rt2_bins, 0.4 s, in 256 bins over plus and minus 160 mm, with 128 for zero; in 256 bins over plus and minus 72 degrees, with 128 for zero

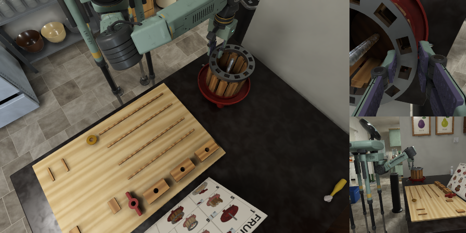R 523 305 957, 3 1 -100, -91 -42 -4, 27. Base. Camera 938 -102 1551, -36 19 -91, 46 89 0

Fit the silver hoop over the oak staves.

0 128 128 117 128 127 128 255 128 128 128
